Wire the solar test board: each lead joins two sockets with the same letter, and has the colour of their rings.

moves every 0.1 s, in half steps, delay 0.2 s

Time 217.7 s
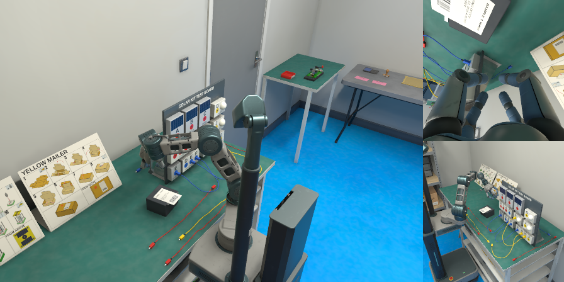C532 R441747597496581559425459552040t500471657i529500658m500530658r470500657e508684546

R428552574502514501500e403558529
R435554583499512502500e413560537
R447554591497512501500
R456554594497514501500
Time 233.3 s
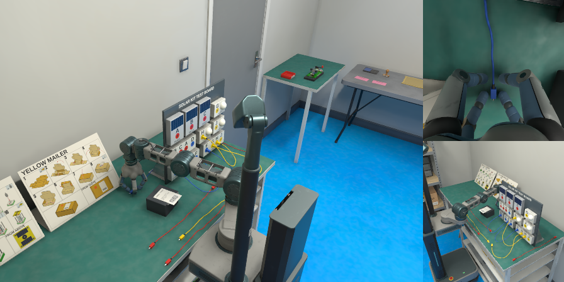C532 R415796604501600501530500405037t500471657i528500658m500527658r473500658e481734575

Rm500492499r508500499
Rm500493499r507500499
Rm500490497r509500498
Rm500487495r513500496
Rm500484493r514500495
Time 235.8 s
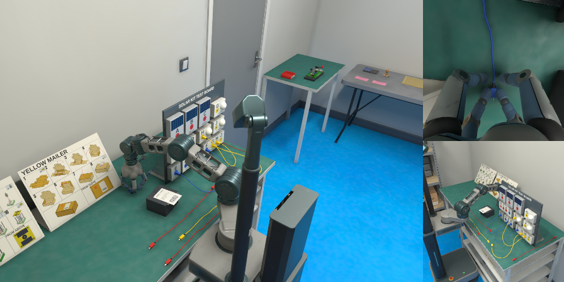C532 R415796604500600501530500405028t500471657i528500658m500519659r482500659e478712575

R500456485500520500500
R500446480497526501500
R496442472497530501500
R494442467497534501500
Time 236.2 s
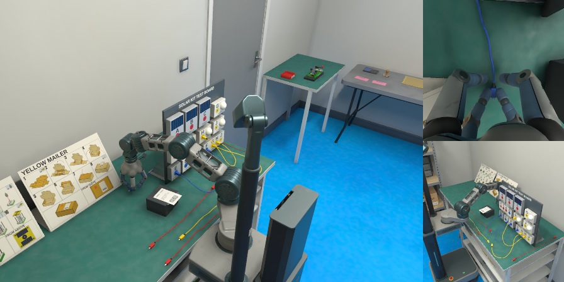C532 R415789602500600500520500402028t500471657i528500658m500519659r482500659e479709573

R488448460497536503500
R486454462497536503500
R485460463496534505500
R482462464496534505500
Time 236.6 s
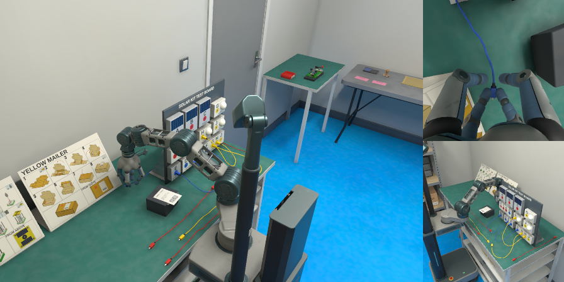C532 R413778595498600499495499400028t500471657i528500658m500519659r482500659e481703570

R479462467495536507500
R479462472495536507500
R479460478494534508500
R478458484494534510500
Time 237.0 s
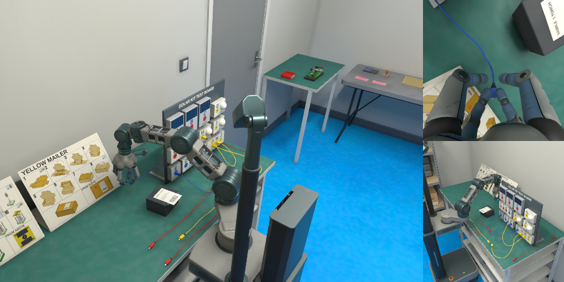C532 R409770587493600497469495405028t500471657i528500658m500519659r482500659e482698568

R478456491495532511500
R478454495496532514500
R474450500498532516500
R471450501497530518500
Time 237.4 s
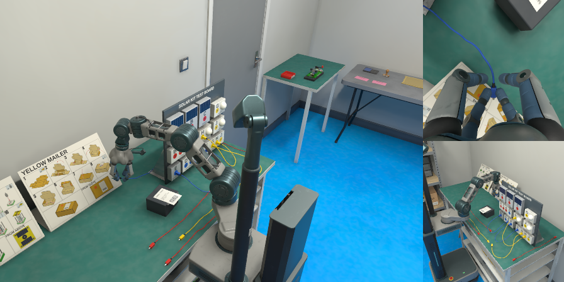C532 R404761584485599497448489415028t500471657i528500658m500519659r482500659e482694566

R468448504498528521500
R466446508498526525500
R466444508500524526500
R464442509502524527500
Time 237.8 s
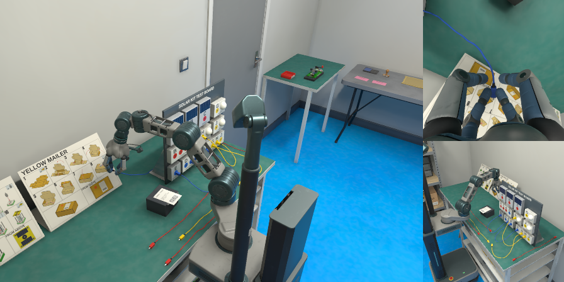C532 R398750585471596500433479429028t500471657i528500658m500519659r482500659e485691565

R460440507503522529500
R461434510505518530500e518492488
R460428512506516533500e517494490
R460424512508516534500
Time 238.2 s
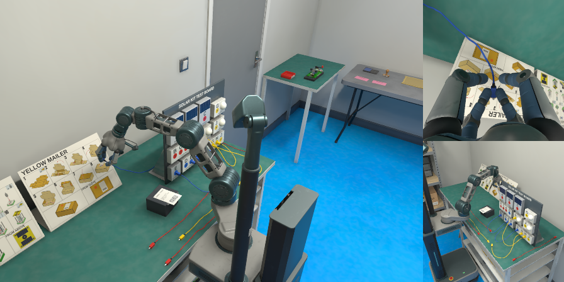C532 R389737587453588507428466440028t500471657i528500658m500519659r482500659e488688562

R464418509508516532500
R470412505508514532500
R481408503508512532500
R497406503509512530500
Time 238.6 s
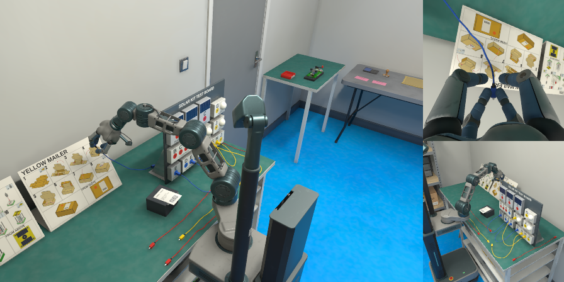C532 R381720589435574517431452446028t500471657i528500658m500519659r482500659e491686559

R510412498509510525500
R518424492509508521500
R518442492506506516500
R516458494504504510500
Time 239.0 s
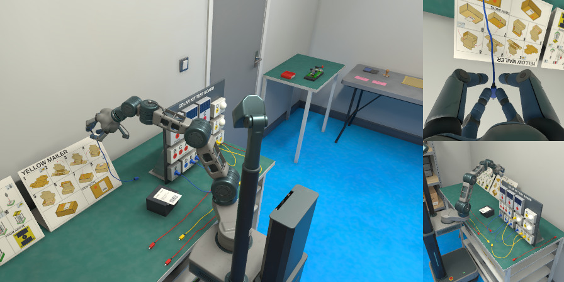C532 R380701589424559527437442448028t500471657i528500658m500519659r482500659e497682556

R508478497
hold
hold
hold
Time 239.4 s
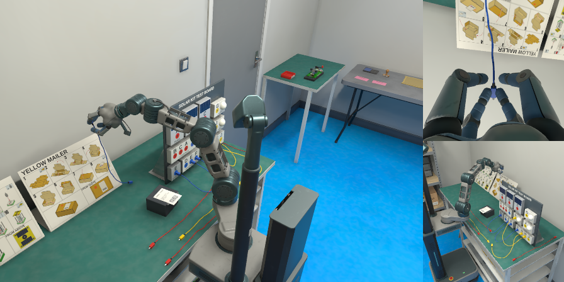C532 R383693588421553530440440448028t500471657i528500658m500519659r482500659e502679553

hold
hold
R519492523503502508500
R540482549505502513500
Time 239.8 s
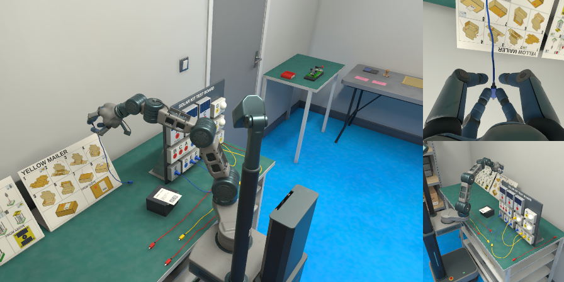C532 R383693589421553530440440448028t500471657i528500658m500519659r482500659e502679553

R561470571505502513500
R568464576502500510500
R569456572501500507500
R574442566502500505500
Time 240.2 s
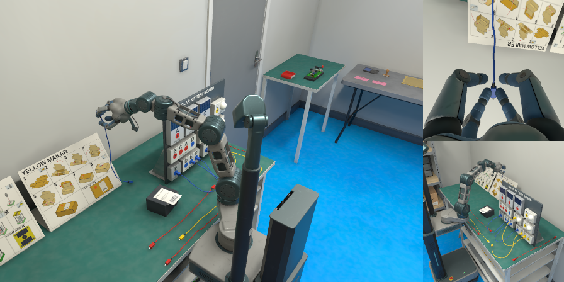C532 R392689599417546533444437446028t500471657i528500658m500519659r482500659e510678556

R574430551502498505500
R570420536502498505500
R562410513502498505500e518504518
R556404491502496505500e508502518
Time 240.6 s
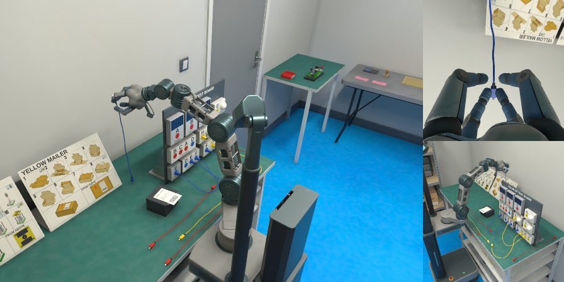C532 R407676612415542533447435445028t500471657i528500658m500519659r482500659e520677559

R555406471502496505500e507500509
R559414457502496505500e512498503
R570434447503496508500e545490486
R584454444503496508500
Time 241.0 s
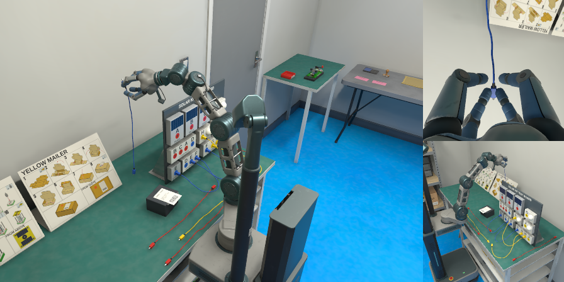C532 R419656609413538532450434443028t500471657i528500658m500519659r482500659e523677562

R595472438501496507500
R596484436500496504500
R595490438501496503500
R596490441
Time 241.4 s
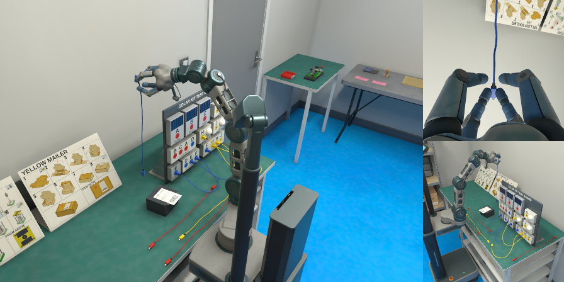C532 R437647597411533531455433441028t500471657i528500658m500519659r482500659e538674555

R597488439
R594488435499500497500
R592492435498502495500
R591502434497504492500
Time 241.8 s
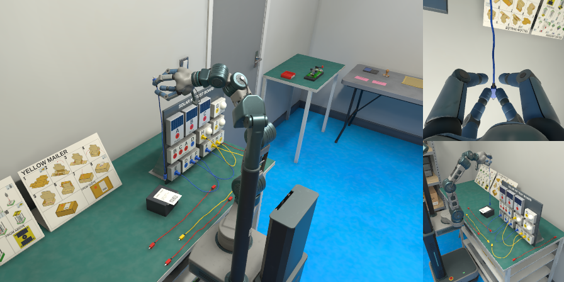C532 R458644584410531530457433440028t500471657i528500658m500519659r482500659e557674543

R585524436496504490500
R575550440495506487500
R559576453495506487500
R544596467494508484500
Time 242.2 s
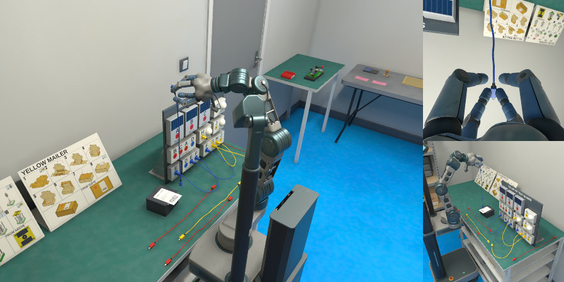C532 R477647571413536533451434443028t500471657i528500658m500519659r482500659e570675533

R543602481492510484500
R546602493492510484500
R553596513492510482500
R558588533491510481500
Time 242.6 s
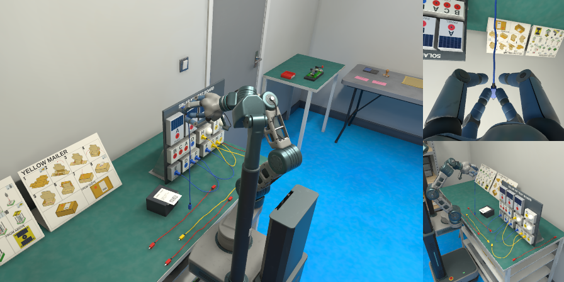C532 R488666565419546536442437449028t500471657i528500658m500519659r482500659e578683518

R557576554491510481500
R555566571490508483500
R552560583490508483500
R549560585492508484500
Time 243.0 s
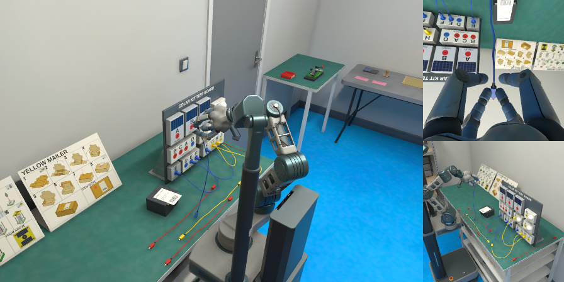C532 R500684573428557539431442457028t500471657i528500658m500519659r482500659e581683506

R546568582492506484500
R541576573491504485500
R535584567493502486500
R528590562495500487500
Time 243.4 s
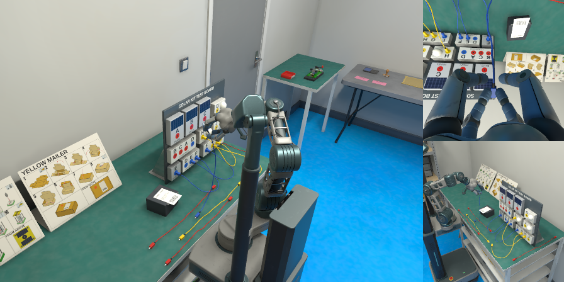C532 R510699590437568537423448464028t500471657i528500658m500519659r482500659e575677510

R520594560495498487500
R513596557494498489500
R505598556494498489500
R497600553496496490500
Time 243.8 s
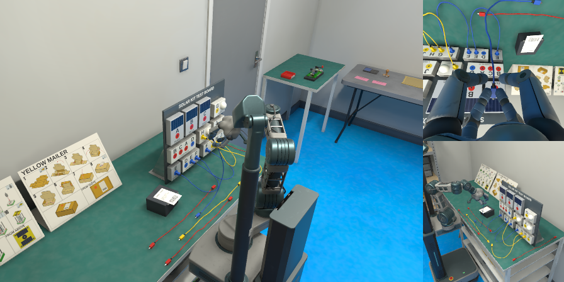C532 R516718603442575533419453465028t500471657i528500658m500519659r482500659e572675517

R489602552496496490500
R483604547496498490500
R477604540496502490500
R471604533498504488500
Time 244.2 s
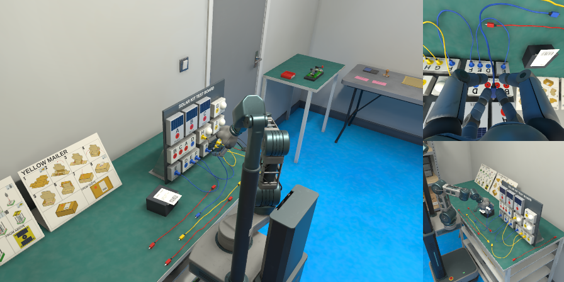C532 R515740614446580527417456465028t500471657i528500658m500519659r482500659e569674530

R464604528498508488500
R457604525496510490500
R448598526495510491500
R441590532497510492500
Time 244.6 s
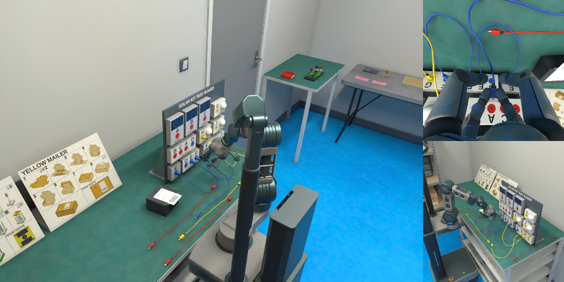C532 R509762621453584526413461469028t500471657i528500658m500519659r482500659e563674544

R438574535500510494500
R440558534502510496500
R451542529502508501500e459518550
R460528522
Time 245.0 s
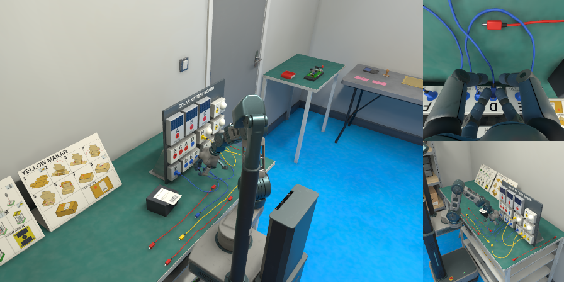C532 R498780628459587527410465475028t500471657i528500658m500519659r482500659e552676561

R477514514
R487504505
R495500502502502501500
hold
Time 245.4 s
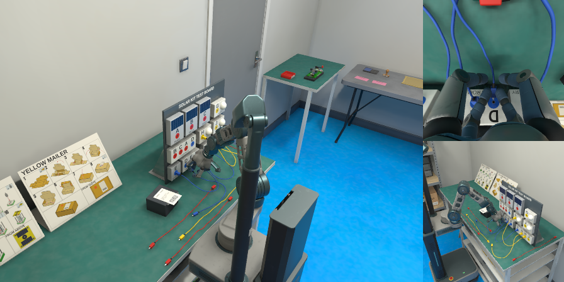C532 R491786632459587528409465477028t500471657i528500658m500519659r482500659e545679569

hold
hold
hold
R492498503
R486496507
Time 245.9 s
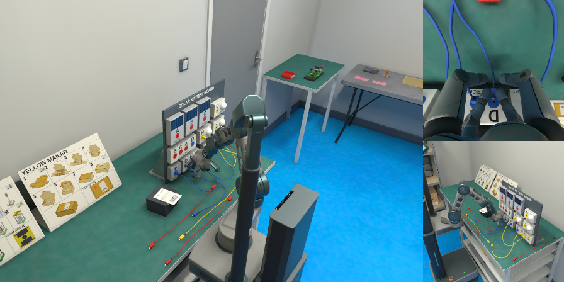C532 R491786632459587529409465478028t500471657i528500658m500519659r482500659e544679569

R485496509
R488498508
R493498506501500503500
R494498504504500506500
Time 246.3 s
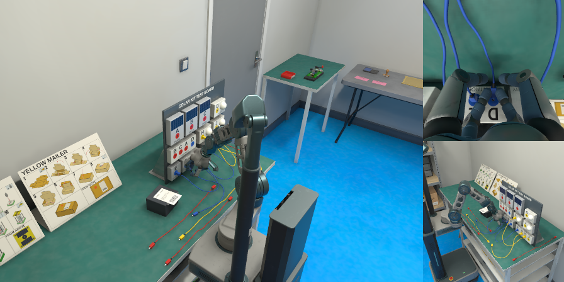C532 R488785633459587529409464478028t500471657i528500658m500519659r482500659e543679570

R494498504506500507500
R494498504507500509500
R494496504507500509500
R494494504507500509500
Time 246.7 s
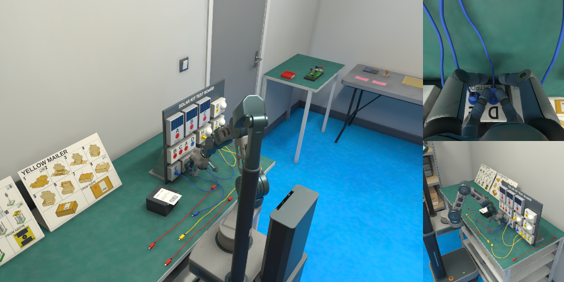C532 R488785634456584531410462477028t500471657i528500658m500518659r482500659e543680571

hold
Rm500497498r503500498
Rm500495496r505500496
Rm500493496
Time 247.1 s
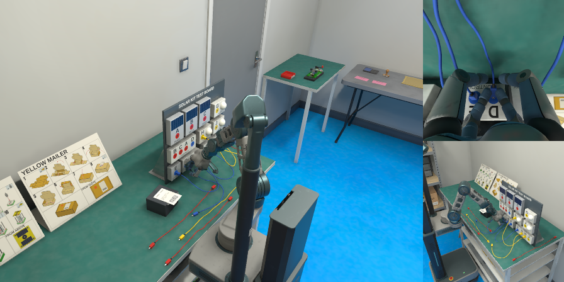C532 R488785634453582533412459476028t500471657i528500658m500518659r482500659e544680571

Rm500490494r508500495
Rm500487494r511500495
Rm500485493r514500494
R492494503505498504500
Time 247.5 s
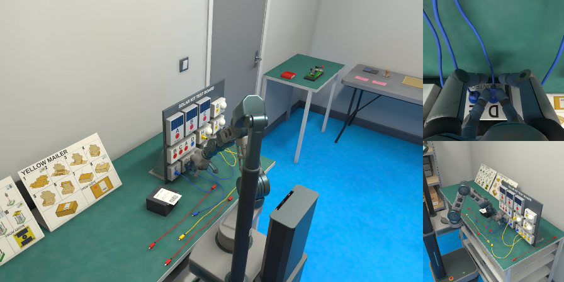C532 R487785634453581533412459476028t500471657i528500658m500518658r481500658e544680571

R491494505505498509500
R491492505506500511500
R490490504508500512500
R489488506511500511500m500497500r503500500
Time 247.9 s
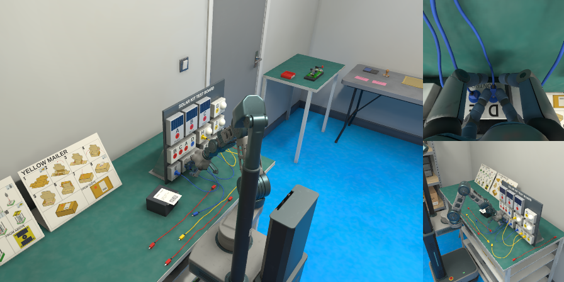C532 R487785634450579535413456475028t500471657i528500658m500518658r482500658e545680571

R492494503509500510500m500495500r506500499
R492496503m500493499r510500498
R492496503503498503500m500490498r513500496
R492498503m500488495r516500493
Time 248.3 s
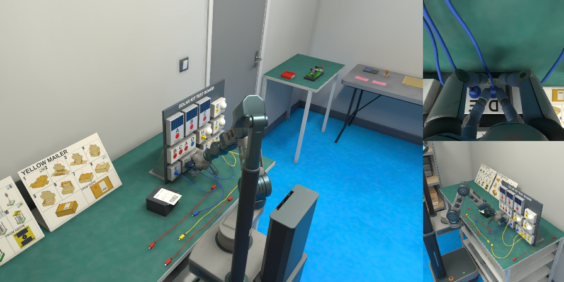C532 R487783635445574539417452473028t500471657i528500658m500518659r481500659e546680571

R491502505m500486493
R490504504
hold
R490502504
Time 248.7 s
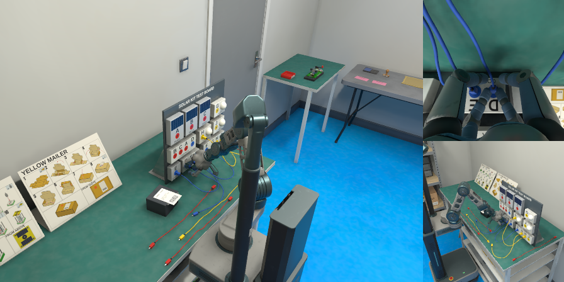C532 R486783635444573539417452472028t500471657i528500658m500518659r482500660e547680571

hold
hold
Rm500506500r494500500
Rm500508500r492500500
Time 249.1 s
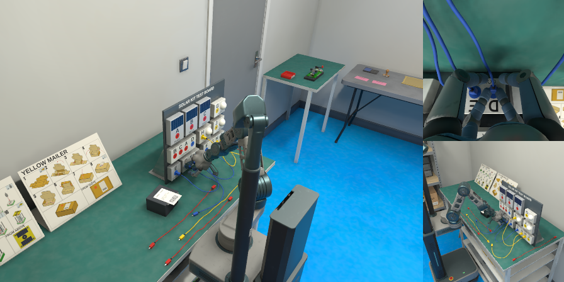C532 R486783635444573539417452472028t500471657i528500658m500518659r482500660e546680571

Rm500508500r492500500
Rm500507500r491500500
Rm500506502r491500502
Rm500504503r492500504
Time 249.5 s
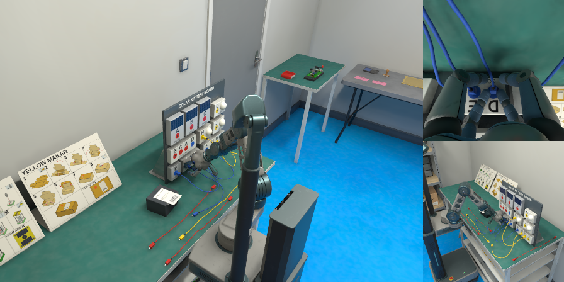C532 R486784635444573539417452472033t500471657i528500658m500523658r477500658e546681572

hold
hold
hold
hold
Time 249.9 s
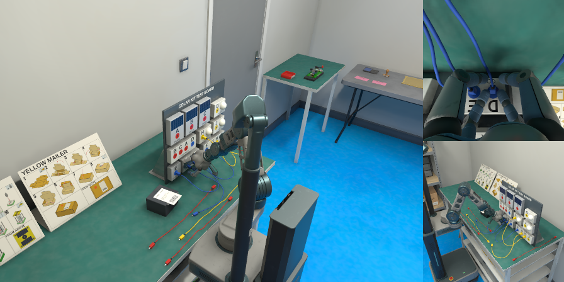C532 R486783635444573539417452472034t500471657i528500658m500524659r476500659e546681572

R501496498506500511500
R509492495515500521500
R514488493518500525500m500497499r502500500
R515490491517500522500m500496499r507500499
R509494493511500515500m500497498r505500498
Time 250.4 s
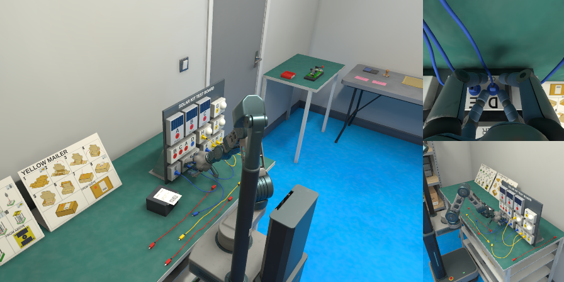C532 R487782635438565544422446469036t500471657i528500658m500526660r472500661e548681572

R506498496m500500499r501500498
Rm500501499r498500498
Rm500501499
Rm500501499
